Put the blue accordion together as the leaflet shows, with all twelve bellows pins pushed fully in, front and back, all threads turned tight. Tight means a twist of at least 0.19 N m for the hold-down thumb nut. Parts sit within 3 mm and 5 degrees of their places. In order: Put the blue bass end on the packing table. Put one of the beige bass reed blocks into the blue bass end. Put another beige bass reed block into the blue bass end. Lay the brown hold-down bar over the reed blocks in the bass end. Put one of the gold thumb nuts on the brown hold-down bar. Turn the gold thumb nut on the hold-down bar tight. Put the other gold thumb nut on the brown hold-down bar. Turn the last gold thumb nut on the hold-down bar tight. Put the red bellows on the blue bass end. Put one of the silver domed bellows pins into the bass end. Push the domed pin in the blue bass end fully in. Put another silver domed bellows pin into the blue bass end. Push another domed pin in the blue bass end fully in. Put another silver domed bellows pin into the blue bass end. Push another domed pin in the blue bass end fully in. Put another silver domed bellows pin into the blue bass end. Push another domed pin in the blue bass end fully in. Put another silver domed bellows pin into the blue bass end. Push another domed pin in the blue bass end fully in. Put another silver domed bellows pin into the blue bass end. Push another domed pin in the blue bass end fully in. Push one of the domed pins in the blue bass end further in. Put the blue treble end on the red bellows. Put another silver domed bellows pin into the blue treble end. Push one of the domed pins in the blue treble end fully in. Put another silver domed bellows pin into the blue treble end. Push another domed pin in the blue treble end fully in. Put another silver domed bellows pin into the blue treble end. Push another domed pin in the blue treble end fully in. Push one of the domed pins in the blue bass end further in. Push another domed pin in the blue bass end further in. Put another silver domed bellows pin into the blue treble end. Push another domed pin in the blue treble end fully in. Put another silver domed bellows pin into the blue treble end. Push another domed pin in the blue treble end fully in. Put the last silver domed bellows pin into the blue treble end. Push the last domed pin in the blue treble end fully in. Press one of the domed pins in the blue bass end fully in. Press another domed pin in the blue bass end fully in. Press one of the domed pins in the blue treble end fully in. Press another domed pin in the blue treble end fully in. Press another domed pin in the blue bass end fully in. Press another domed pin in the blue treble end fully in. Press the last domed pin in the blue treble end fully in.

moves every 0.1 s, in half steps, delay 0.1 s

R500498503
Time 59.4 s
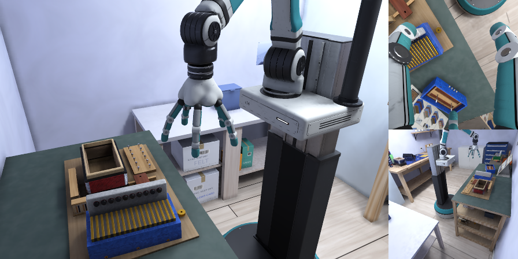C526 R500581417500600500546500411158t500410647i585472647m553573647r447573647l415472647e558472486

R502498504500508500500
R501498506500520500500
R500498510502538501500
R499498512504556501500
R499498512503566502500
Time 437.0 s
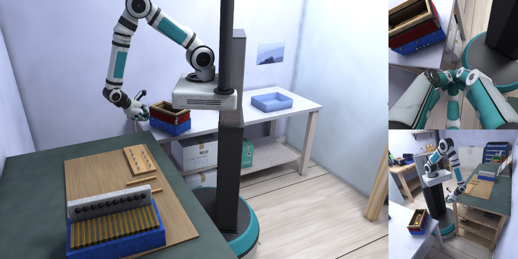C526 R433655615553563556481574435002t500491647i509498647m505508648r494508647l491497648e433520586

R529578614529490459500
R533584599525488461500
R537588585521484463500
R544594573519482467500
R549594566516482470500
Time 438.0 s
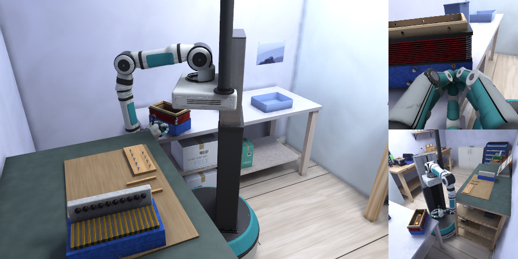C526 R453690654560514579533586460002t500491647i509498647m505508648r494508647l491497648e416580605

R508502506500498500500
hold
hold
R503502507500504500500t500510494i487506491m489484488r509485489l517507489
R505502513501510498500t500509495i489506492m490486489r508487490l515506490
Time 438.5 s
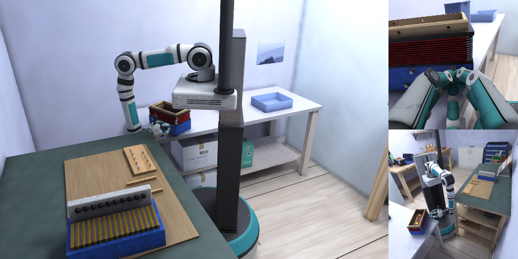C526 R454691655560514579533586460002t500491647i509498647m506508648r494508647l491497648e416581606

R508502516501510498500t500508496i491506494m491487490r507488491l514506491
R508502513501508498500t500507496i492505495m491487491r507489492l513505492
R507502510m492488492r507489493
R505500506t500506496i492504495l512505492
R505498503t500506497r506490493l512505493
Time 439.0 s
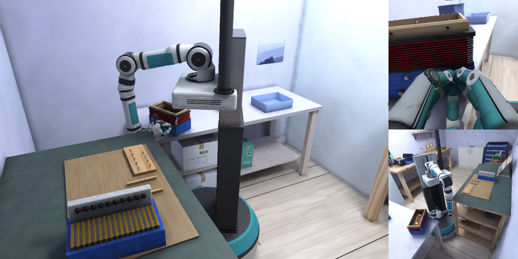C526 R456691658565512575532586459003t500491647i510498647m506508648r494508647l491497648e416582611

R504500505i493504495r506490493
R505500506m492489492l511505493
R507500505i493504496r506490494
hold
Ri493503496
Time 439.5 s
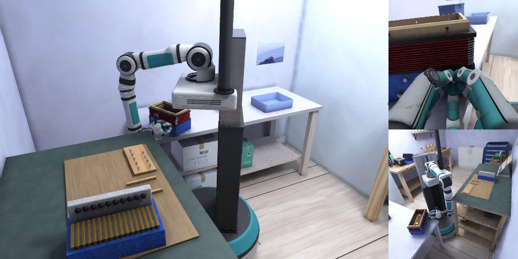C526 R456692659565512575531586459003t500491647i510499647m506508648r494508647l491497648e416582612

hold
hold
R504500505
R507500510
R509500511
R507500510
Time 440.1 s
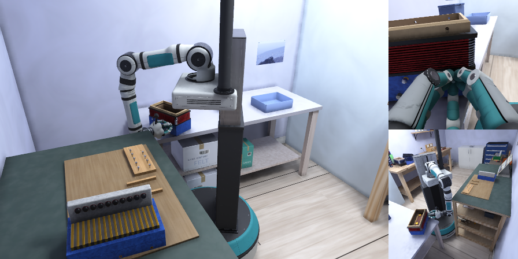C526 R457692660565512575531586459003t500491647i510499647m506508648r494508647l491497648e417582613

R505500506i493502496m492490493r506491494
hold
hold
hold
Rt500505498i495501497m494492495r505493495l508504495
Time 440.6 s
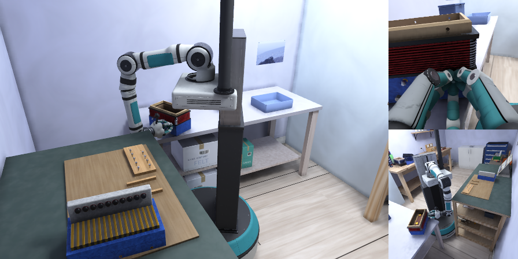C526 R458692661565512575532586459003t500491647i510498647m506508648r494508647l491497648e417583614

R502502501t500502499i498500499m498497498r502498498l503501498
Rt500499500i501500500m500501500r499500500l499500500
R503504502r499500500
Rt500499500i501500500m500501500r499500500l499500500
R502502501t500499500i501500500r500501500
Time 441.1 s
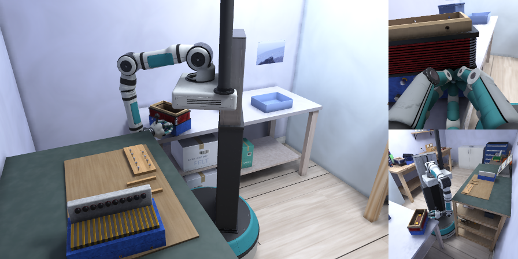C526 R458692661565512575532586459006t500489648i511498647m507510648r493509648l489497648e417583614

Rt500497499i503499499m502502499r499502499l497499499
Rt500493499i507498499m504505498r497505498l493498498
R502500501t500494500i506497500m503504499r497504499l495498499
Rt500497500i503498500m502502499r498502500l497499500
Ri500499500
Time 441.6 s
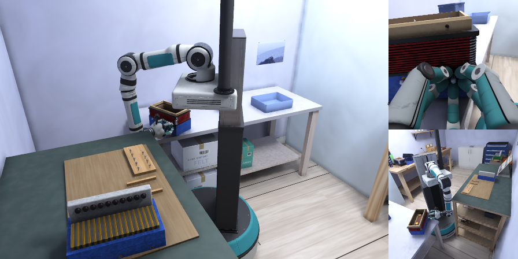C526 R458693661565512575532586459016t500484647i517496647m510513647r490513646l484495646e417583614

Ri498500500
Rr501500500
R496498495499498502500
R489498485499494502500
R487496481499492502500
R490494483499490502500
R495488489499492502500
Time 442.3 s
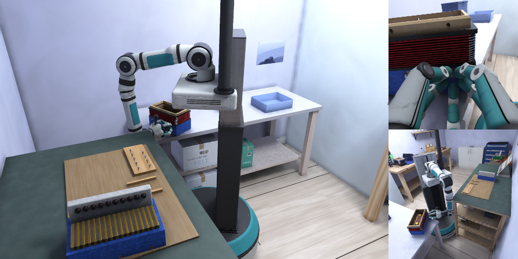C526 R455692658560513579533586460017t500483647i515495647m510513646r491513647l484495647e416582608

R502482494
R506484502
R511490508
R512494511
R509494509
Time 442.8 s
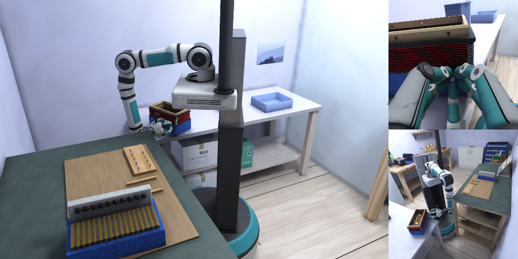C526 R456689658559514580533586461016t500483647i515495647m510513646r491513647l484495647e416579608

R506494509
R507496510
R509498509
hold
hold
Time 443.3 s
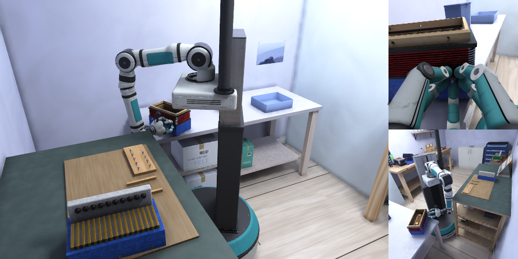C526 R458688660559514580533586461016t500483647i515495647m510513646r491513647l484495647e416578610

R503500502
hold
R500498497
R491496489r499500500
R479492475
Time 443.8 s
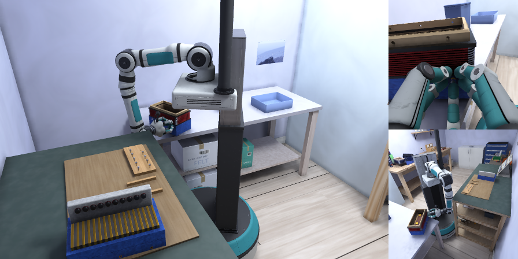C526 R457688659559514580533586461016t500483647i515495647m510513646r491513647l484495647e416578610

R464488457500500503500
R445474446502502511500
R422454440504504522500
R408436437507506532500
R398426433505508541500
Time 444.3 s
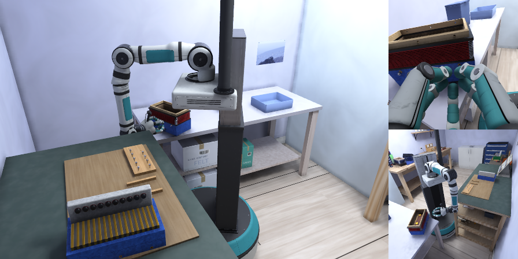C526 R442681646558519579523590462016t500483647i515495647m510513646r490513647l484495647e415570598

R397420424503510544500
R400420417502512546500
R407424407499512546500
R411430400495512545500
R417434392492512546500
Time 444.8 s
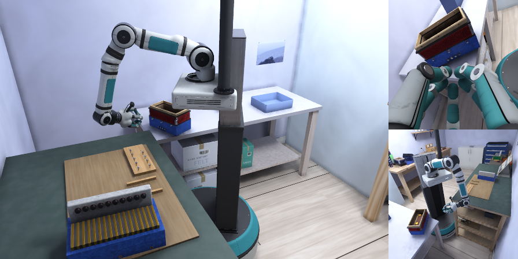C526 R415662623553541574481591464016t500483647i515495647m510513646r490513647l484495647e421545586

R423438387489514544500
R427444382485514541500
R430450377484512540500
R437456372482512539500
R442460368479512537500
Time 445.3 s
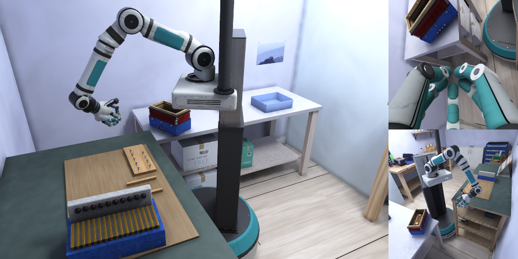C526 R392646587538569561441569458016t500483647i515495647m510513646r490513647l484495647e432527573

R446462366477512533500
R450466364475510531500
R454470362475510529500
R458472359474510526500
R463476356471510524500
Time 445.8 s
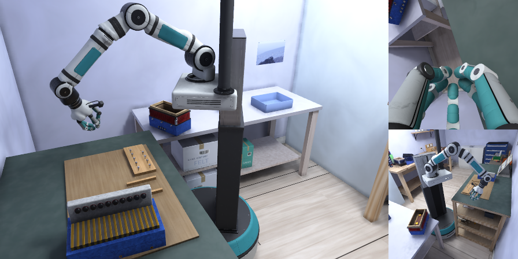C526 R379639554523587544423543454016t500483647i515495647m510513646r490513647l484495647e438524566

R470480356471510521500
R473482355471508521500
R478484355472508519500
R484486354470508518500
R488490354470508515500
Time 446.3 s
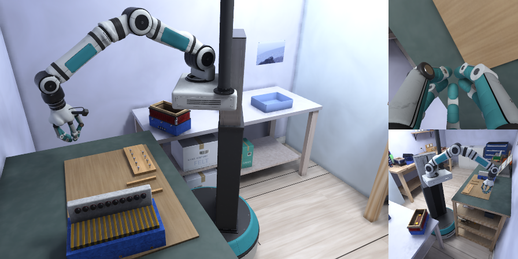C526 R371634513508598519413516453016t500483647i515495647m510513646r490513647l484495647e441527556

R492492369472508512500
R498496403477506508500
R502498442487502505500
R501500478493502503500
hold
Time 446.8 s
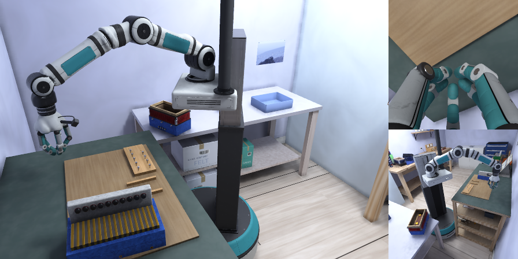C526 R369632486500600501410500456016t500483647i515495647m510513646r490513647l484495647e442535548

R502500504
R503498502
hold
hold
B496497500
B487493500
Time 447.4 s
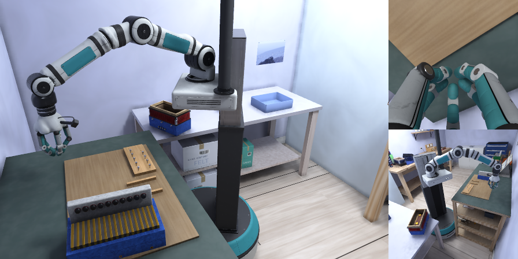C526 R369632486500600500410500457016t500483647i515495647m510513646r490513647l484495647e443535548

B476487500
B467481500
B459476500
B452472500
B446469500
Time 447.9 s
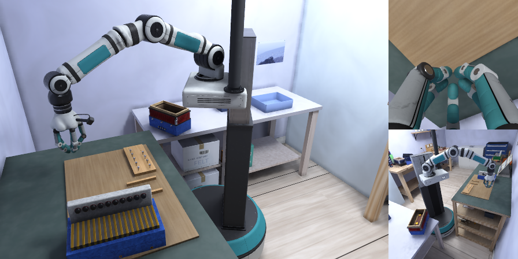C526 R386632494500600500410500457016t500483647i515495647m510513646r490513647l484495647e462534557

B443467500
B442467500
B443467500
B445468500
B449471500
